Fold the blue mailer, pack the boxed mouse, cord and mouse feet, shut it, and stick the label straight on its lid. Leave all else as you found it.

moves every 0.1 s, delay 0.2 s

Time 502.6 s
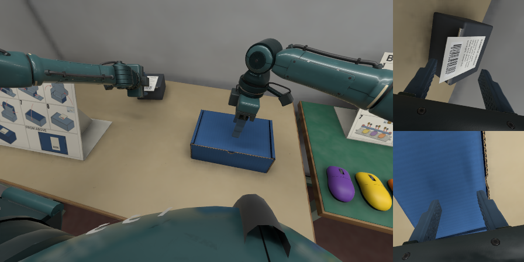C548 R536596337485599501478498403044e600542281 L447606408503563578501422563062e405537313 E516548

R547497506513501509469 L500501502500500500460
R547498505512501508500 L499499500500500500460
R544499505511501507500 L499498502501500500460
R526501504506500504500
R508501502502500501500
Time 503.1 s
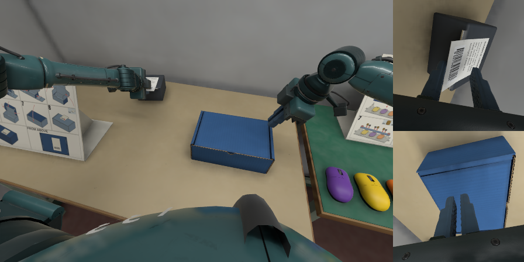C548 R562593340470592525474517405000e620547261 L447608409503564577502423564027e405538315 E516548

hold
hold
hold
L500503498
L500495495498500500500
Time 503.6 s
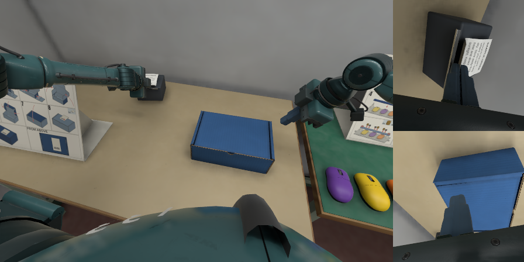C548 R567594340469591529474521406000e621547259 L446607411503562579502421562000e406538314 E516548

L500486492
L499479493
L499478493500500500500
L500475491504500500500
L503473486508500500500
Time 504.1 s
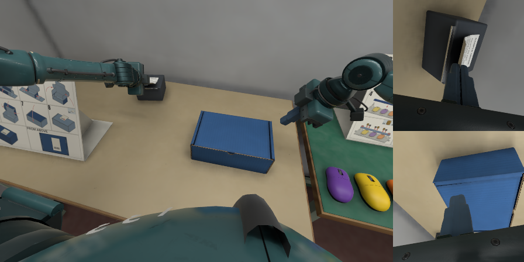C548 R567594340469591528474521406000e621547259 L446601408503563578502422563000e402534312 E516548

L515477477507500500500
L529485470
L538491468501501500500
L540495469502503500500e508497506
Re501497501 L540497469503504499500e510497508
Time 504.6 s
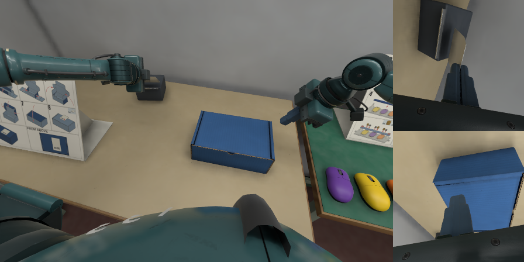C548 R567594340469591528474521406000e621547259 L457589394503556583502417556000e398533308 E516548

L540497469503505499500e512499509
L541497469504506500500
R500501500 L541498470504506500500
L542499470504506499500
L541498470504505499500e525502515
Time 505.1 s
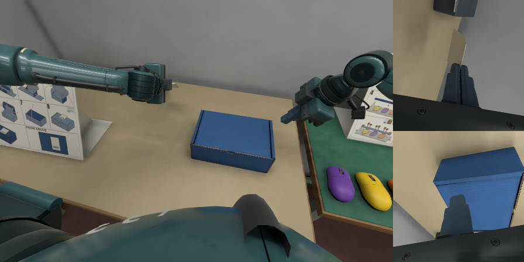C548 R567592340469591529474521406000e621545259 L478586378511550586506414550000e405532314 E516548

L541498469503505500500e530500516
L541497469503505500500e532502515
L542497469e539502516
L541498469501501500500e545503515
L540499469e549503512
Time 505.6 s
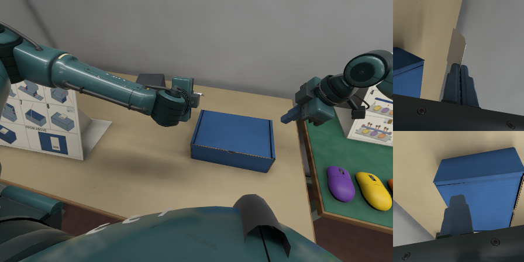C548 R567592341469591528474521406000e621544260 L501584361520544587510410543000e423532322 E516548

L540502468
L541502468
L537502470
L523501481
hold
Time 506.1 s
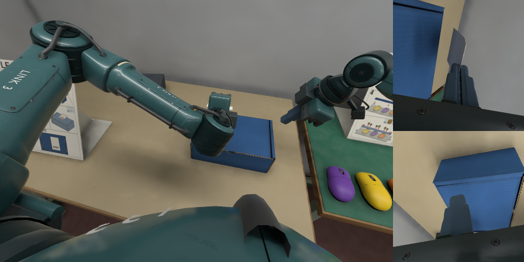C548 R567592340469591528474521406000e621545259 L523585343520544588510410543000e451538326 E516548

hold
hold
hold
hold
hold
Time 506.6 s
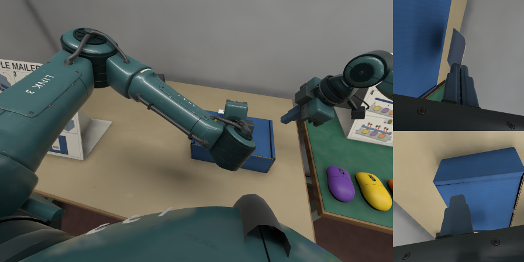C548 R567592341469591528474521406000e621545259 L527585340520544588510410543000e453538326 E516548

L500499499
hold
hold
hold
L509511497500501500500
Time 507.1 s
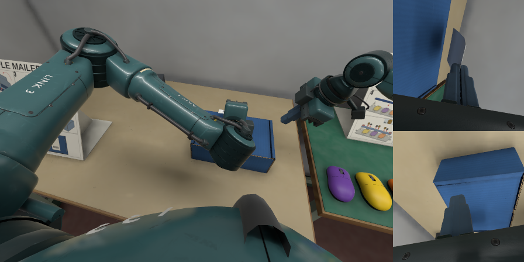C548 R567592341469591528474521406000e621545259 L527585340520544588510410543000e453538326 E516548

R497501501 L517523493
R479504508 L513524492500501500500e516513498
R459508515 L503519492e509510498
R450509518 L498518493e504510499
R451509518 L498518493e505511498
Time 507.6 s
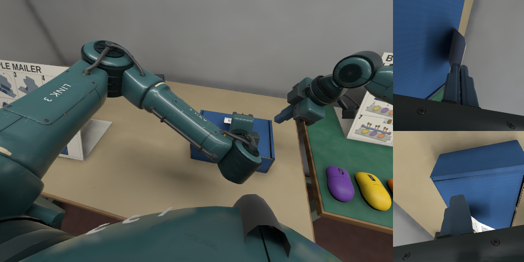C548 R557594344468591528474520406000e616546266 L531594337521544587510410542000e459544325 E516548

R455509517 L498518494
R460510515 L499517495
R474513510 L499511497
R488517504
R497520501
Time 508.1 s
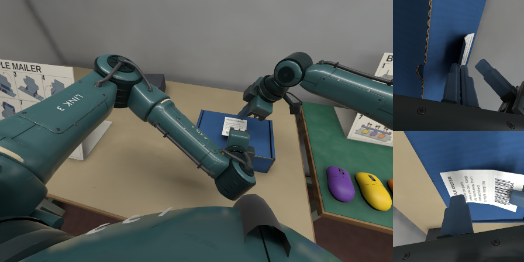C548 R535600352469591528474520406000e601549279 L531603334522544587510410542000e462549324 E516548

R499519500
R500511500
hold
L500501499
hold
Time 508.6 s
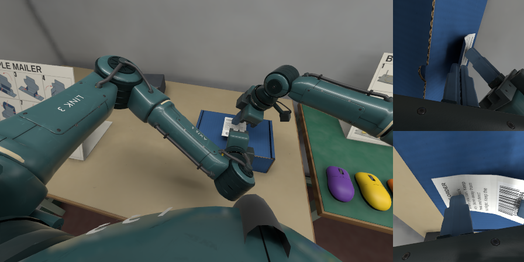C548 R534606353468590529474521406000e600553280 L531603334522544587510410542000e461550324 E516548

L500500499499500500512
hold
L500500500500500500500
hold
L500500500
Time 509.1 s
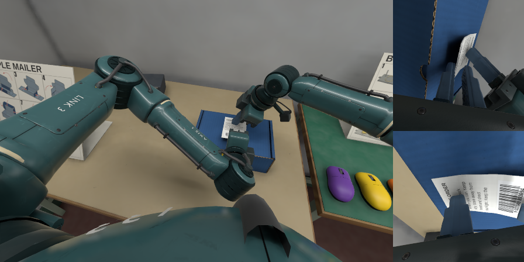C548 R534606353468590529474521406000e600553280 L531603334522544587510410543012e461550324 E516548

L499498494
L497496488
L496496485
L494496487499500500512
L479492496494500502500
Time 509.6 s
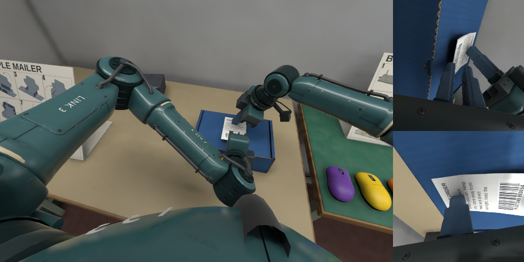C548 R534606353468590529474521406000e600553280 L529601328522544587510410543013e462550324 E516548

R500503500 L463488506490500503519e456480508
R500494499e502493500 L455487513487500503500e444474504
R499484495e504488500 L454487516486499504517e434473499
R496485482e510491495 L454488517485499504500e432475493
R493493470 L454488517485500503518e432477483
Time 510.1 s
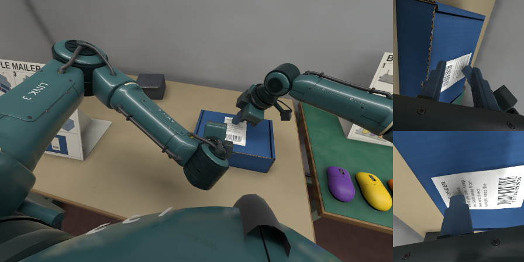C548 R533603352469591528474520406000e600550279 L510595332519561577514421559045e438540325 E516548

R494501468 L455488518486500503500e435480477
R494504473 L456489519487500503511
R496509484 L456489521489500503500
R499512494 L459489522491499502500
R500514499 L476493514
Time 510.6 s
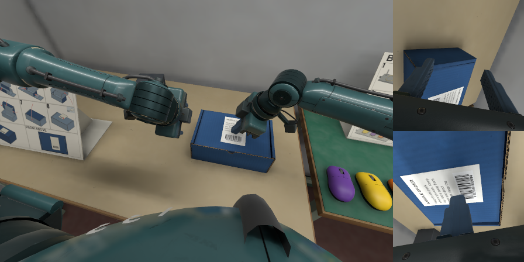C548 R530603338469590529474521406000e606550275 L485589342515579559519439577070e404531313 E516548

R500513500 L493498505499500501500
hold
R500507500
hold
L500501500
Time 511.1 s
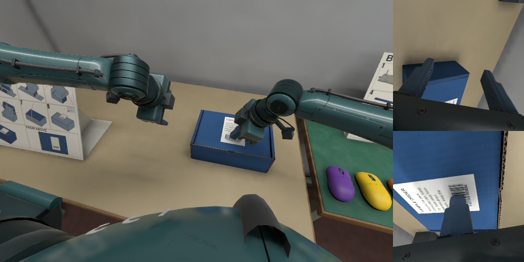C548 R530606338468590529474521406000e606552275 L479587346513582556519443580070e398530309 E516548

R501503500
R502488500
R505471499499500500510
R511467496 L500499500
R520475492500500500525
R530482490e522488480
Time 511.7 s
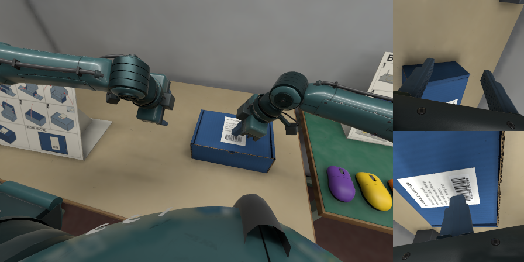C548 R532598337468590528474520406005e609547274 L479587346513582556519443580070e398530308 E516548

R537486487500500500523
R539488485
R539488486500499500523
R540488486
R540488486499500500520
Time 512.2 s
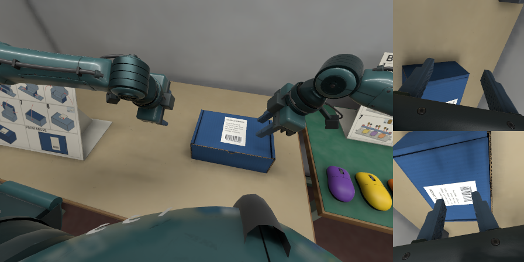C548 R550589330468590529474521406046e621543259 L479587346513582556519443580070e398530308 E516548

R537489487
R532490489
R518494493
Re502495496
R500500500
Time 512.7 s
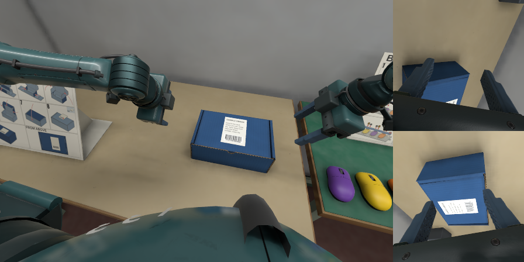C548 R570583323468590528474520406070e629542245 L479587346513582556519443580070e398530308 E516548

hold
hold
hold
hold
hold
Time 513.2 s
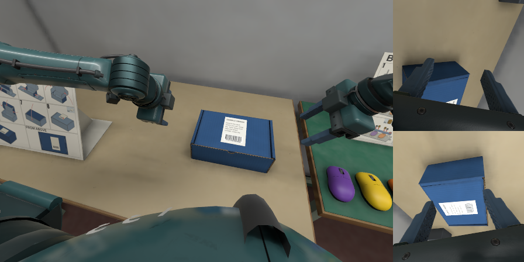C548 R570583323468591528474520406070e629540245 L479587346513582556519443580070e398530308 E516548

hold
hold
hold
hold
hold
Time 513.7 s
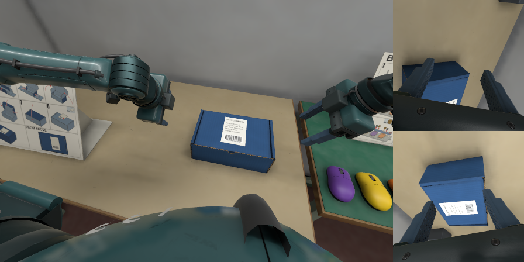C548 R570583323468591528474520406070e629540245 L479587346513582556519443580070e398530308 E516548

done
